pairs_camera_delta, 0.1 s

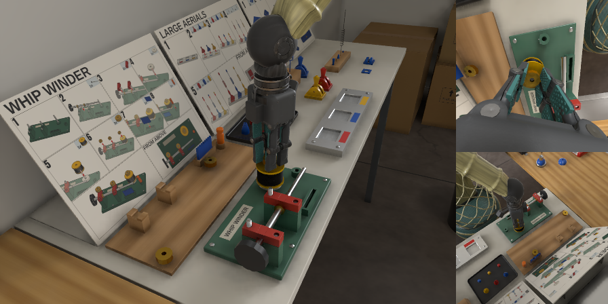R 85 6 795, 5 84 54, 57 42 -70, 25. Camera 537, -5 -84 -55

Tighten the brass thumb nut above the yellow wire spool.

position x=+1 y=+2 z=+1 rotation rx=+0.8 ry=+12.5 rz=+7.3 grip=-25
